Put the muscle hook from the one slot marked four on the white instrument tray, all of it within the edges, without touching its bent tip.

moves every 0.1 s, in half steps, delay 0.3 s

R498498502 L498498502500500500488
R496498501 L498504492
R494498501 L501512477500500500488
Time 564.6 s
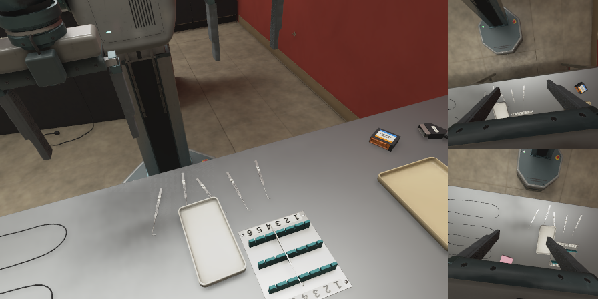C542 R442575340500600500595500531128e360512363 L509571409500600500595500531128e575521460

R490498500 L504524452
R487500497 L508536428500500500488
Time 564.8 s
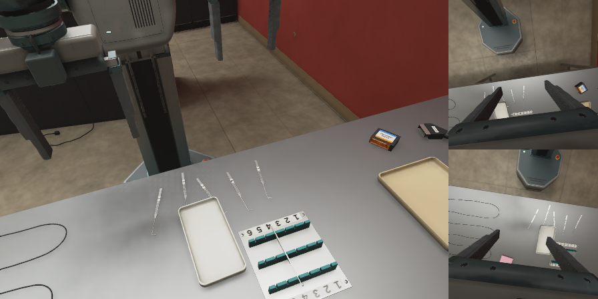C542 R442575340500600500595500531128e360512363 L509571409500600500595500531116e575521460

R483500496 L512546407
R478500495 L513554393500500498488
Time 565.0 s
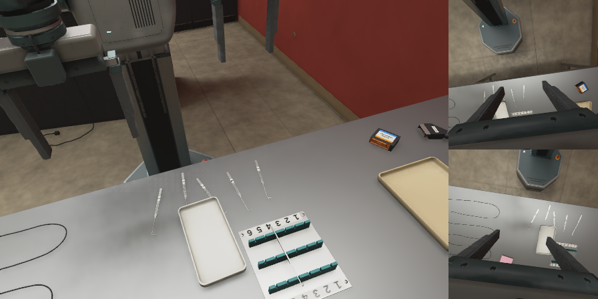C542 R442575340500600500595500531128e360512363 L509573407500600500595500531104e575521459

R476498495 L515558384498500498500
R474498494 L514560382498500498488e465530434
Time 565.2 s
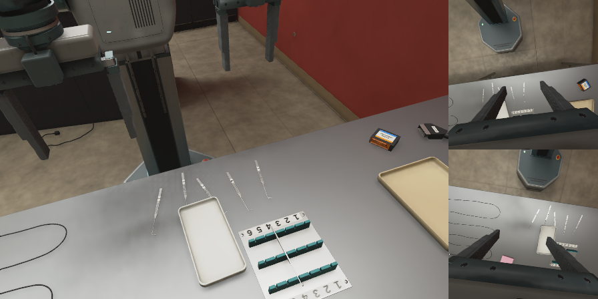C542 R441575339500600500595500531128e359512363 L510576400499600500595500531092e574523456

R472496494 L514560382
R470498494 L514558382498500498488
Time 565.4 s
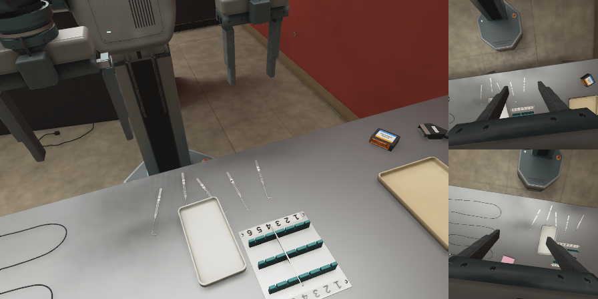C542 R439576339500600500595500531128e358512363 L512581391500600501595500531080e571526451

R470498494 L514558380
R470498492 L516560380496500499488
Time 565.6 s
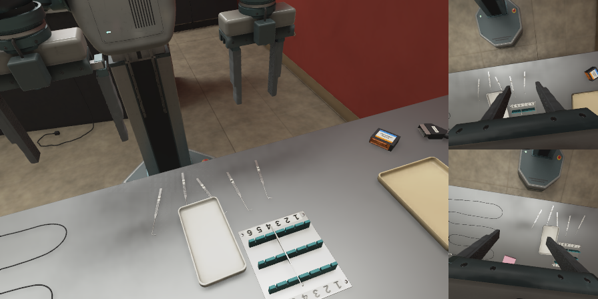C542 R437576338500600500595500531128e356512364 L513586381500600501595500531068e569529446

R472498494 L516560380
R476498495 L516560382498500498488e432528427
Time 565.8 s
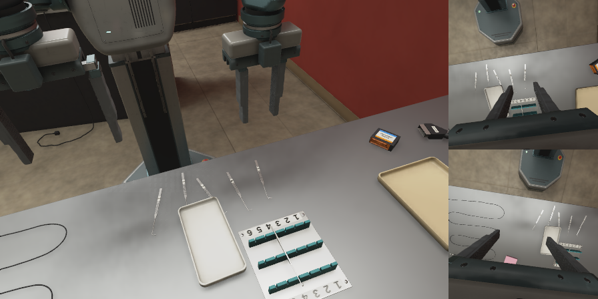C542 R435575337500600500595500531128e354512364 L514591370500600501595500531056e565531440

R479498497 L516560382
R481498496 L516562382498500498488
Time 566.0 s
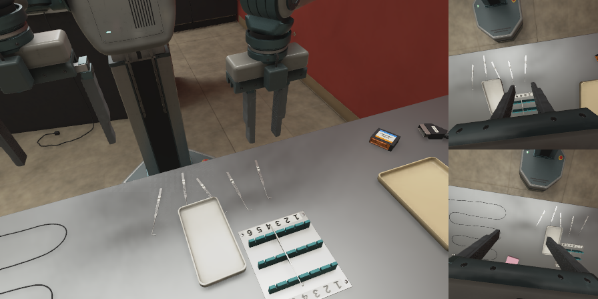C542 R432576336500600500595500531128e352513364 L516596360499600501595500531044e561534434

R483498496 L515568386
R489498498 L513578393
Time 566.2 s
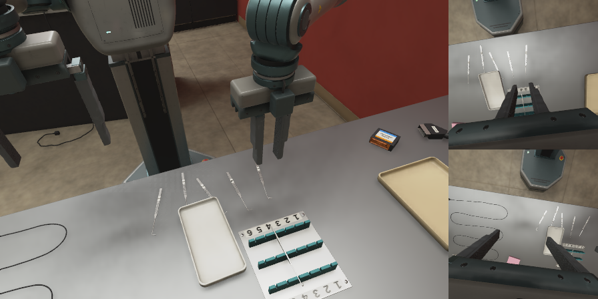C542 R431576336500600500595500531128e350513364 L517602350499600501595500531032e555537428

R494498499 L511582413
L509584439
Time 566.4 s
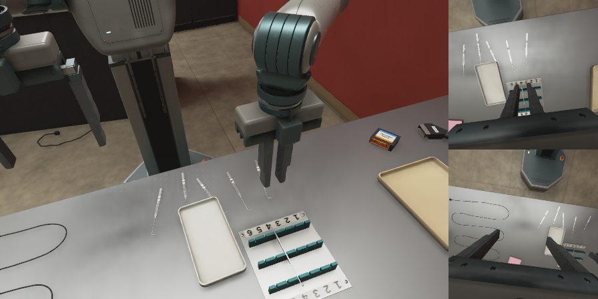C542 R429576335500600500595500531128e349513364 L518607340499600502595500531020e548539421

L506570464
L502554483
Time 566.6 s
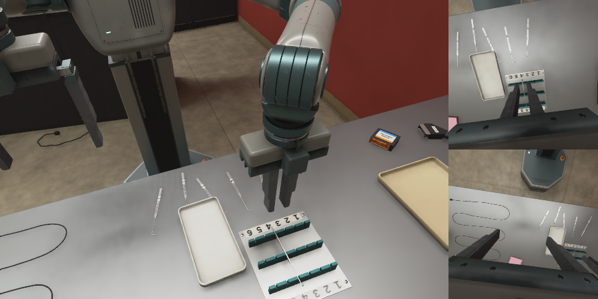C542 R428576335500600500595500531128e348513364 L519614330499600502595500531020e540543415

L501532496
hold
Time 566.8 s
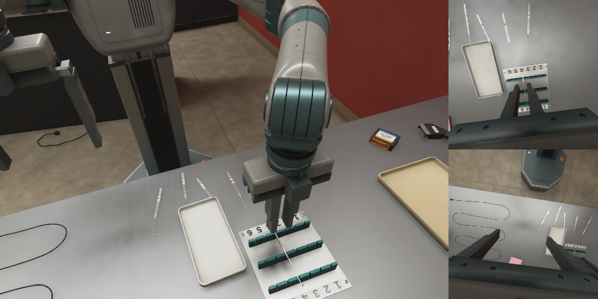C542 R428576335500600500595500531128e348513364 L520621325499600502595500531020e532548410

hold
hold
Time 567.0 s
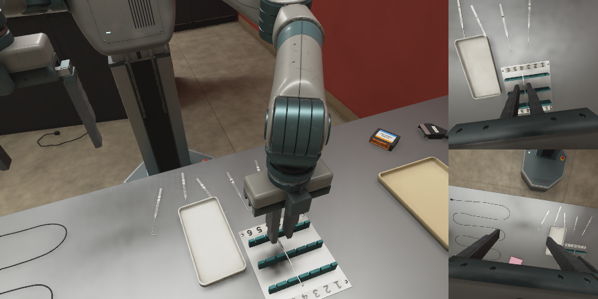C542 R428576335500600500595500531128e348513364 L520626324500600501595500531020e529551409

hold
hold
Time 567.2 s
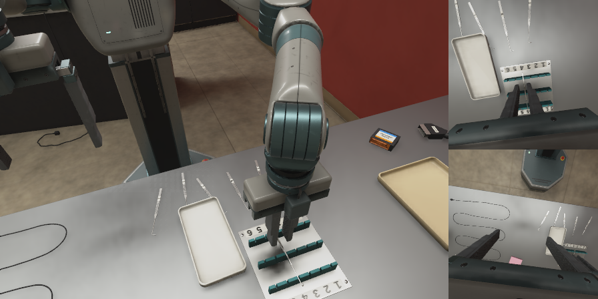C542 R428576335500600500595500531128e348513364 L520627324500600501595500531020e529552409

R499498504
R499496506 L499496506
hold
L499496506
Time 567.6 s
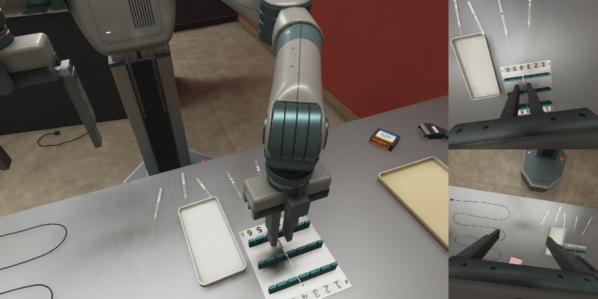C542 R428576335500600500595500531128e348513364 L520627324500600500595500531020e529552409

hold
hold
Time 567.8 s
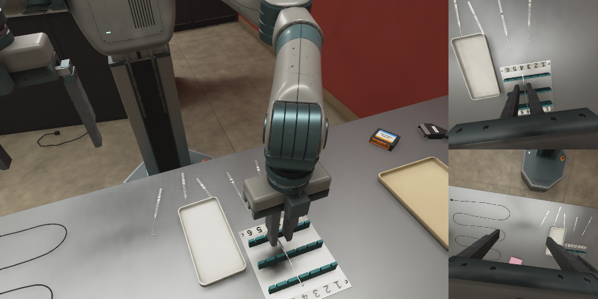C542 R428575335500600500595500531128e348513364 L520627324500600500595500531020e529552409

L502508502
L504516501498502500500
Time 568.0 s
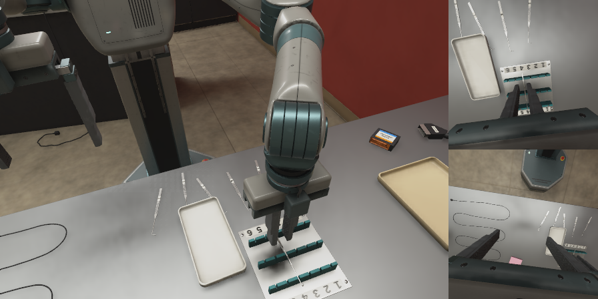C542 R428575335500600500595500531128e348513364 L520627324500600500595500531020e529552409

L504524501
L502522502
L500518502
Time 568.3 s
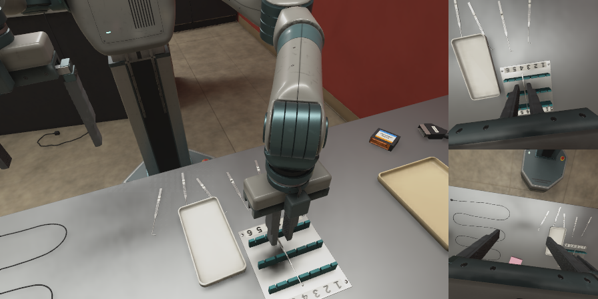C542 R428575335500600500595500531128e348513364 L521627324500600500595500531020e529552409

L500510502
L501504504
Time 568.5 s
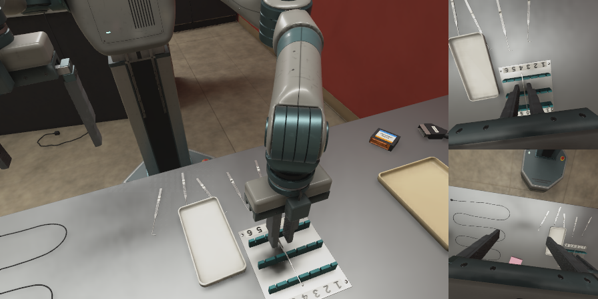C542 R428575335500600500595500531128e348513364 L521629324500600500595500531020e529553409

hold
hold
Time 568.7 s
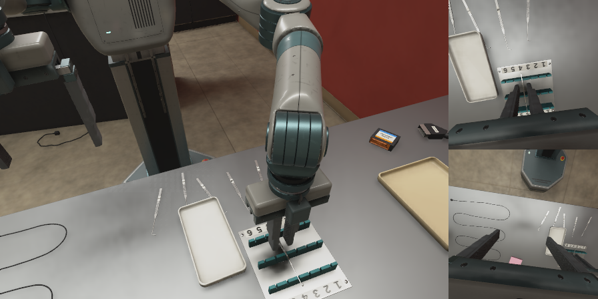C542 R428575335500600500595500531128e348513364 L521631323500600500595500530020e529554409

L499498504500500500480
hold
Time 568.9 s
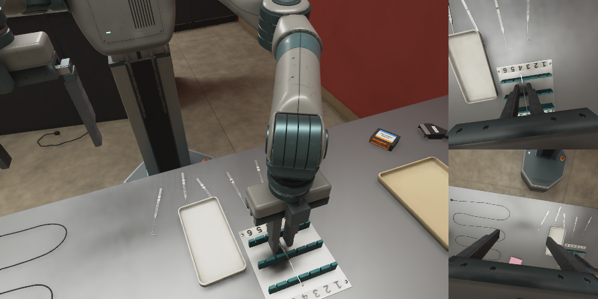C542 R428575335500600500595500531128e348513364 L521632323500600500595500530020e529555409

hold
hold
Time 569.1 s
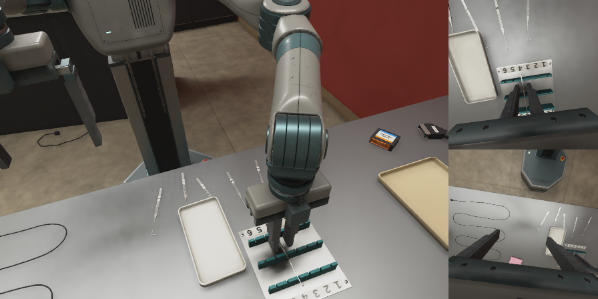C542 R428575335500600500595500531128e348513364 L521632323500600500595500530020e529555409

hold
hold
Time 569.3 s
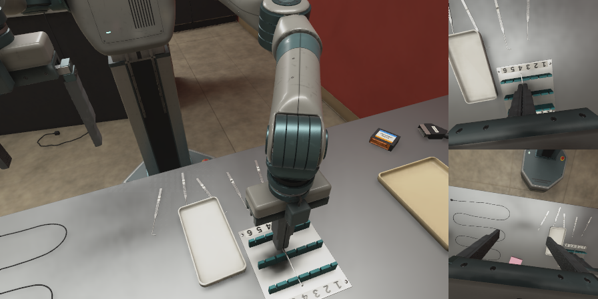C542 R428575335500600500595500531128e348513364 L521632323500600500595500530001e529555409

L501482504
L499464504e495478495
L489448507
L472442512498498498500
L441448521496498499500
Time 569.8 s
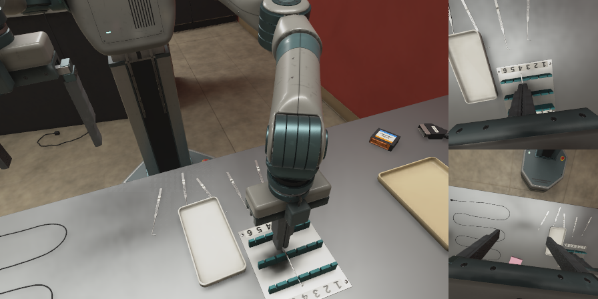C542 R428575335500600500595500531128e348513364 L521632323500600500595500530001e529555409

L416456529495498497500
L391472537496498499500
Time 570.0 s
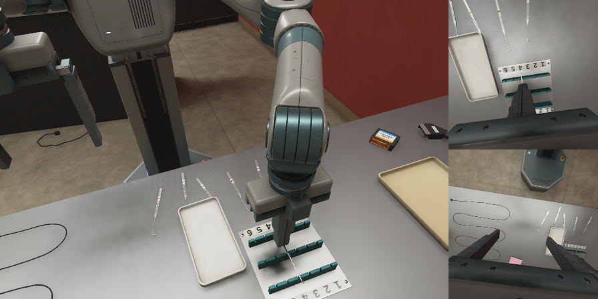C542 R428575335500600500595500531128e348513364 L521628324500600500595500531001e530552409

L378486540496498499500e498490500
L376506540494496499500
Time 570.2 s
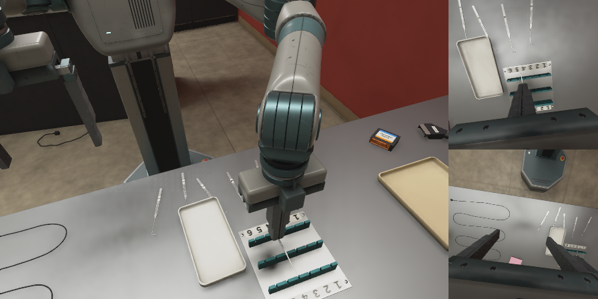C542 R428575335500600500595500531128e348513364 L517623325501600498595500531001e532549410

L384522538494496499500
L405540532494496499500
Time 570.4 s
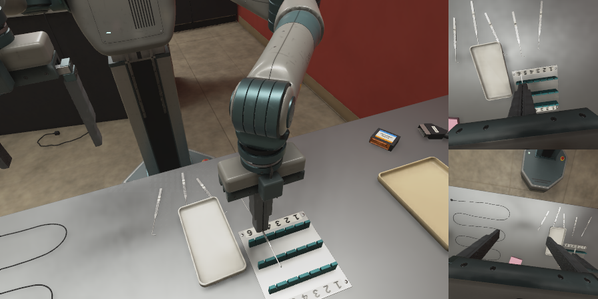C542 R428575335500600500595500531128e348513364 L509621327502600497595500532001e534548411

L430550524496498499500
L458550516496498499500
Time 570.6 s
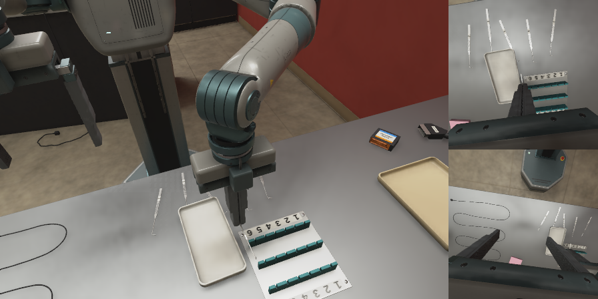C542 R428575335500600500595500531128e348513364 L498620331502600495595500533001e534547411

L479540509
L493524506
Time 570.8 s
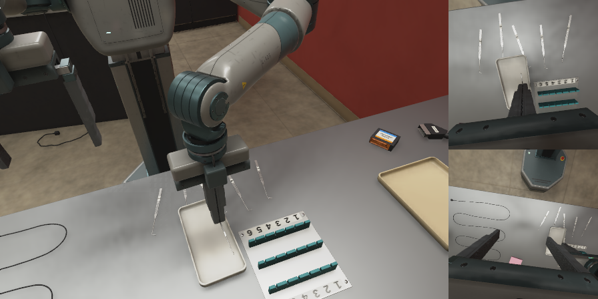C542 R428575335500600500595500531128e348513364 L489623334503600493594500534001e533548410

hold
hold
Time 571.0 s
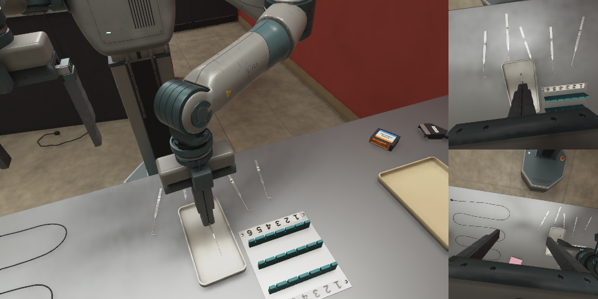C542 R428575335500600500595500531128e348513364 L484628335504600492594500534001e531551410

hold
hold
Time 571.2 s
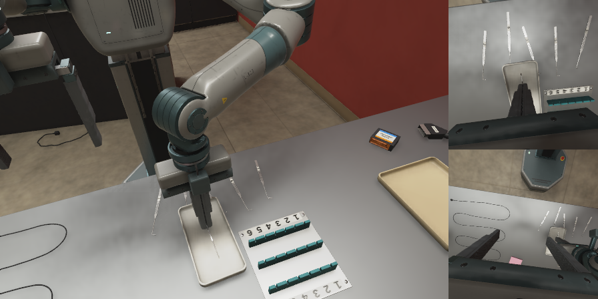C542 R428575335500600500595500531128e348513364 L484631335504600491594500535001e531553410

L498504502505500503500
L498510502509500504500
L498514502512500506500
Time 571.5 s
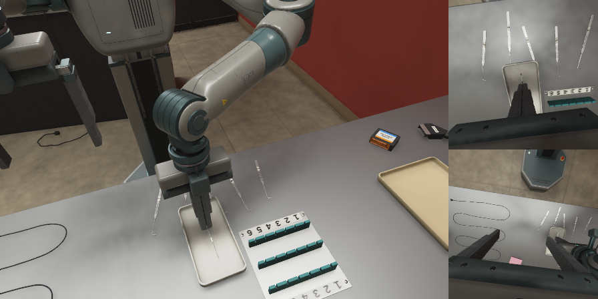C542 R428575335500600500595500531128e348513364 L483631335504600491594500535001e531553410

L498514502511500504500
L501510504509500502500
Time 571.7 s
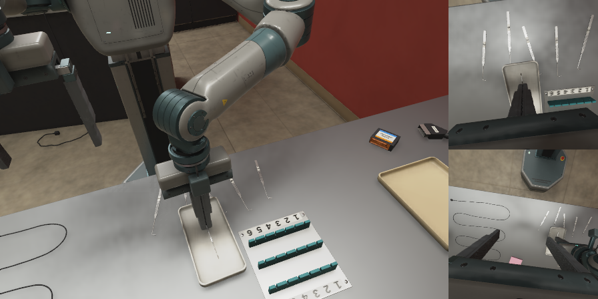C542 R428575335500600500595500531128e348513364 L483632335503600492594500535001e531553410

L501506504
L501502504502500502500
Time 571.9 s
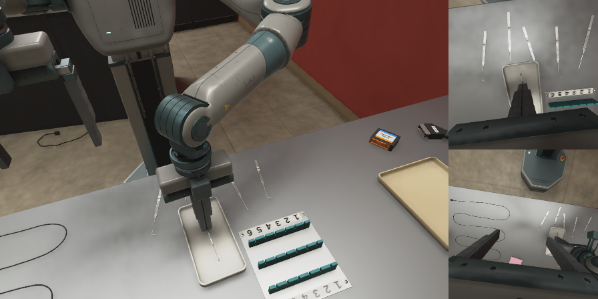C542 R428575335500600500595500531128e348513364 L483633335502600495594500535001e529555409

hold
L500498502
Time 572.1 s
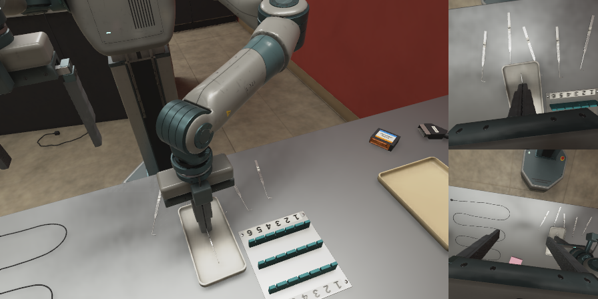C542 R428575335500600500595500531128e348513364 L483634335501600498594500535001e528555408

hold
hold
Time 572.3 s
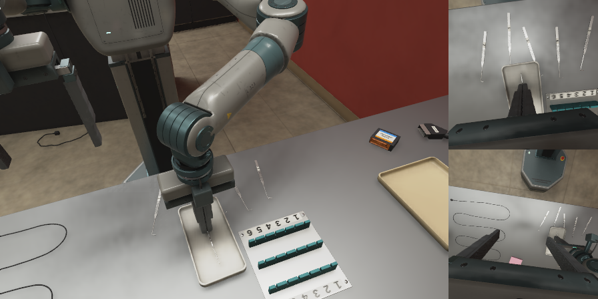C542 R428575335500600500595500531128e348513364 L483635335500600499594500535001e527556408

hold
hold
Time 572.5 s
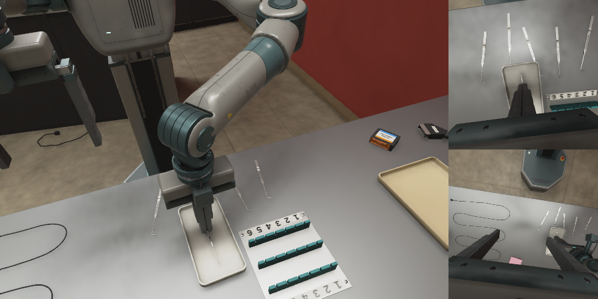C542 R428575335500600500595500531128e348513364 L483635335500600500594500535001e527556408

L502498502
hold
hold
L500498502
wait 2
L498498502500500500519
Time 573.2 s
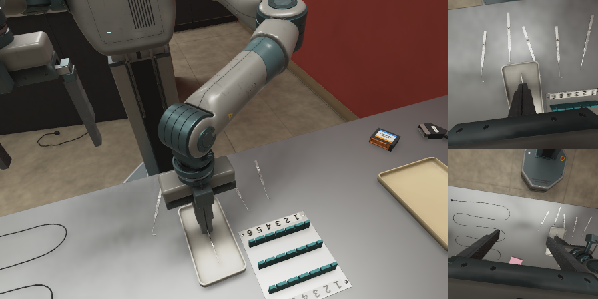C542 R428575335500600500595500531128e348513364 L484635335500600500594500535001e527556408

hold
hold
hold
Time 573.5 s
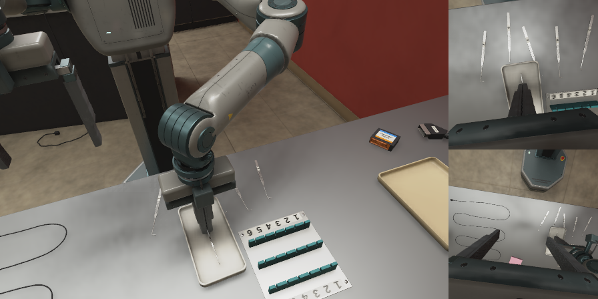C542 R428575335500600500595500531128e348513364 L483635335500600500594500535002e527556408

L500488502
L500472502
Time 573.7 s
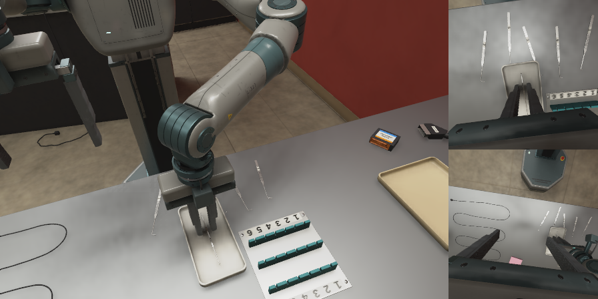C542 R428575335500600500595500531128e348513364 L483635335500600500594500535020e527556408

L503448503e502470498
L505422503e503454497
L512400506
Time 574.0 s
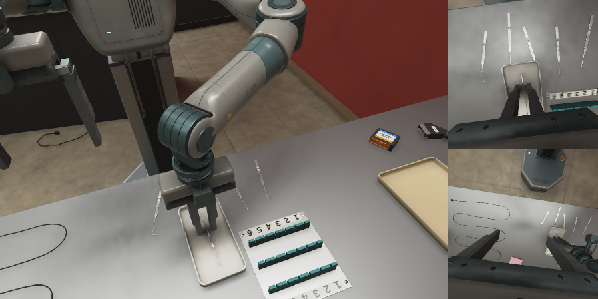C542 R428575335500600500595500531128e348513364 L483634335500600500594500535020e527556408

L523384511
L538382516
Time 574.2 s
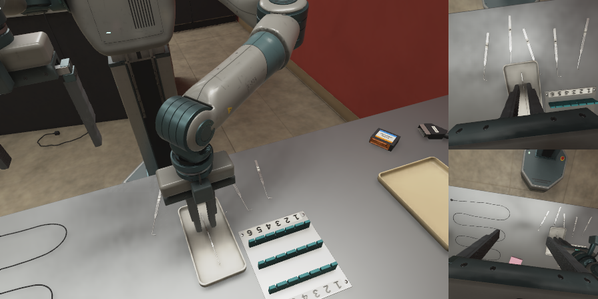C542 R428575335500600500595500531128e348513364 L483630335500600500594500535020e527554408

L550392520
L548414520
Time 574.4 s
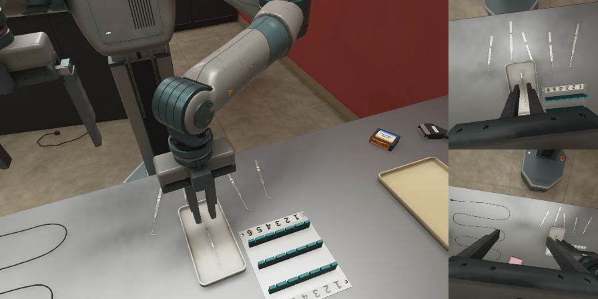C542 R428575335500600500595500531128e348513364 L484621335500600499594500535020e529549408

L541438517
L525462513e510478506
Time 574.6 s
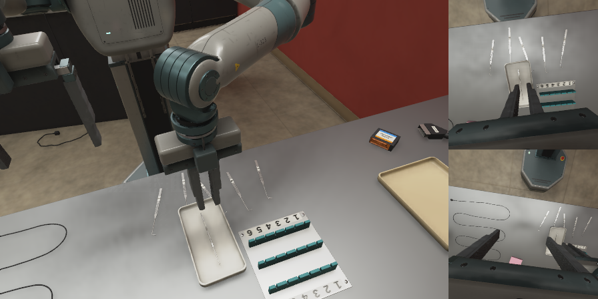C542 R428575335500600500595500531128e348513365 L488611336500600499594500535020e531544410

hold
L503492503
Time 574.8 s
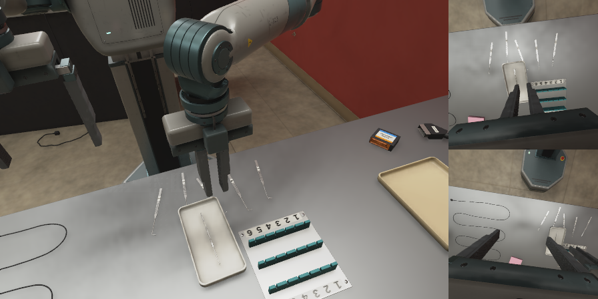C542 R428575335500600500595500531128e348513364 L492604338500600499594500535020e535540412

hold
hold
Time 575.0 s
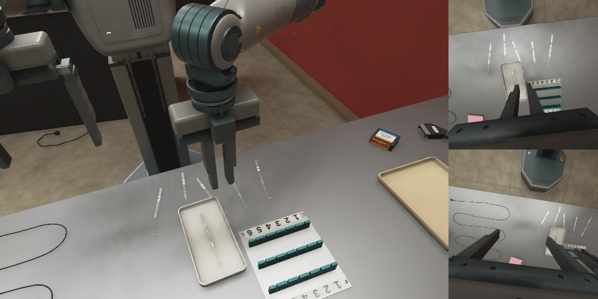C542 R428575335500600500595500531128e348513364 L494601339500600499594500535020e537538413

hold
hold
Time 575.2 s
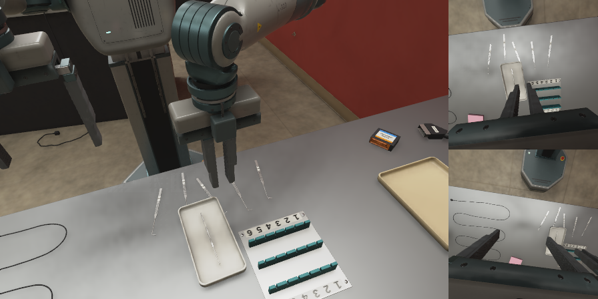C542 R428575335500600500595500531128e348513364 L494601339500600500594500535020e537536413

hold
hold
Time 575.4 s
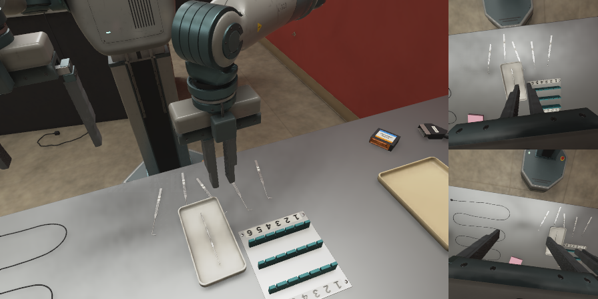C542 R428575335500600500595500531128e348513364 L494601339500600500594500535020e537536413

hold
hold
